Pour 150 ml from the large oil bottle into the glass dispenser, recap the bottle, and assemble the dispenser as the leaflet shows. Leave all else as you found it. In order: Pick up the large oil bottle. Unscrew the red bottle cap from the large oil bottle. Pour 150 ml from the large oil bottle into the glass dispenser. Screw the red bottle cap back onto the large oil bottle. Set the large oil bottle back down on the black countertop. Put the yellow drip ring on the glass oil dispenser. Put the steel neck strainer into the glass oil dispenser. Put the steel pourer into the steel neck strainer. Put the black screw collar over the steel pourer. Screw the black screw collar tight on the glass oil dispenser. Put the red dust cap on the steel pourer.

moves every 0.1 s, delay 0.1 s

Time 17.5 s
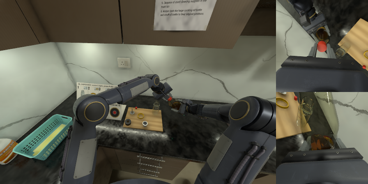C537 R571637383461553576545440566074e575552284 L552607368563574525433567468031e459558298

L497499499471465489500
L497499499472466489500
L497499499476471491500
L497499498482478493512
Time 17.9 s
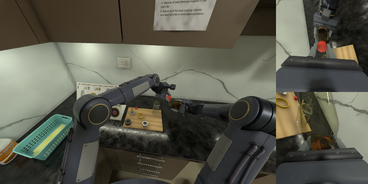C537 R571637383461553575545440566074e575552284 L552606369562574525474550417031e462557295

L497499498490489496500
hold
L498499499500500501500
hold
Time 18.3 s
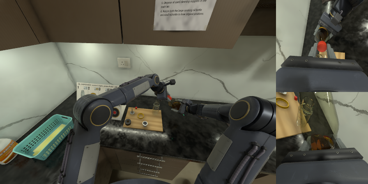C537 R571637383461553576545439565074e575552284 L551606369562574526490540409043e463556295

hold
L499500498501502501500
R498498499500499499500 L499500498507509503500
L499499498515518506500
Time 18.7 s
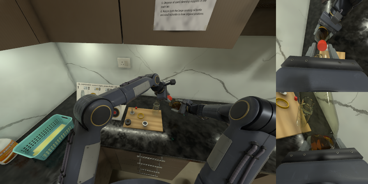C537 R571637383461553575545440566074e575552284 L551606369562574525487541410043e462557295

R499498499500500499500 L498499499524528510500
R499497498500500499500 L499499499529535512500
L499499499531538513500
R499498499 L499499498532538513500
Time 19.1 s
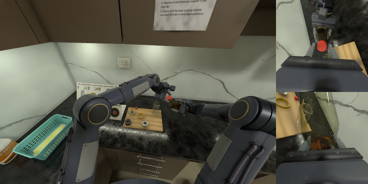C537 R571636382460553575544440566074e575552284 L551606369562574525445564447043e460558298

L498499498532538513500
L499499498531538513500
L499499499532539513500
L499499499532539513500
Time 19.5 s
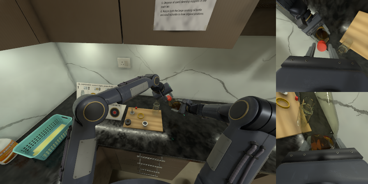C537 R571637383460553575544440566074e575552284 L551607368562574525422559519043e456560301

L499499499532539513500
L499499499532538513500e493509511
L499499498532538513500
L499500498531538513500
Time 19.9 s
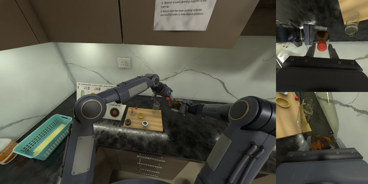C537 R571637383460553575544440566074e575552284 L551607369562574525445519581043e453563305

L499499499532539513500
L498499499532538513500
L498499498533539513500
L499499498532538513500
